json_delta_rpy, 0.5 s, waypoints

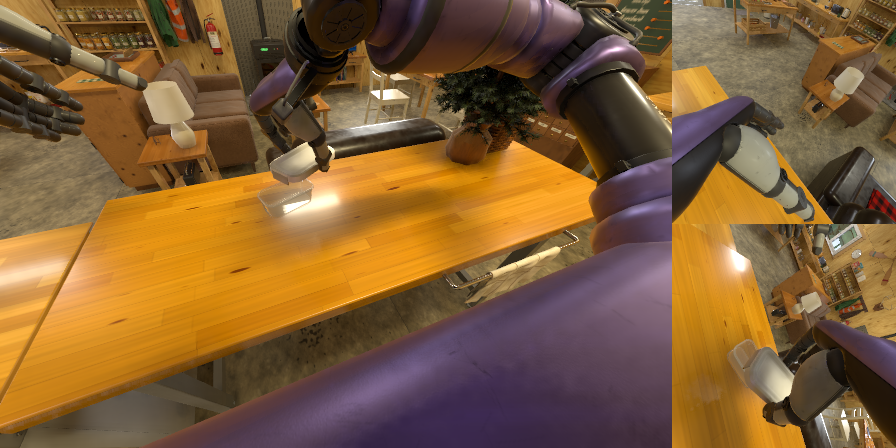R 671 -129 190, 22 -28 -93, 82 57 2, 64, tips 26 18 218, 27 137 219, 12 79 110, -17 75 98, -39 73 89. L 818 254 316, 53 -51 -68, -44 -85 29, 168, tips 26 19 216, 37 -182 218, 7 -183 219, -22 -184 213, -49 -181 180. Camera 165 -28 469, 65 -25 -72, -35 -94 1

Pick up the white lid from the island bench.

{"right": {"position": {"x": 44.5, "y": 57.4, "z": -12.0}, "rotation": {"roll": -0.4, "pitch": -2.5, "yaw": -16.3}, "grip": 0.29, "thumb": {"thumb_x": -1.0, "thumb_y": 10.0, "thumb_z": -1.0}, "index": {"index_x": 0.8, "index_y": -10.6, "index_z": -1.0}, "middle": {"middle_x": 0.0, "middle_y": 0.1, "middle_z": 0.0}, "ring": {"ring_x": -0.3, "ring_y": 0.5, "ring_z": -0.7}, "little": {"little_x": 1.4, "little_y": -0.8, "little_z": 0.7}}, "left": {"position": {"x": 0.3, "y": 0.0, "z": -0.5}, "rotation": {"roll": -0.1, "pitch": 0.1, "yaw": -0.2}}}
